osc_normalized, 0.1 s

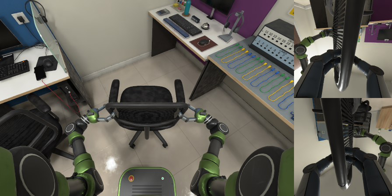R 472 -207 864, 18 98 2, -97 18 -14, 14, tips 0 -20 144, 12 12 146, -12 11 146. L 471 207 865, 18 -98 2, 97 18 15, 15, tips 0 22 144, 12 -10 146, -12 -10 146. Base. Head 0 57. Camera 98 -2 1600, 54 0 -84, 0 -100 0

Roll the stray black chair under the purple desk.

[0.000, 0.000, 0.000, 0.000, 0.000, 0.000, 0.99, 0.000, 0.000, 0.000, 0.000, 0.000, 0.000, 0.000, 0.000, 0.000, 0.000, 0.000, 0.000, 0.000, 0.000, 0.000, 1.00, 0.000, 0.000, 0.000, 0.000, 0.006, -0.007, 0.000, 0.000, 0.000, 0.039, 0.027, -0.008, 0.000, 0.000]
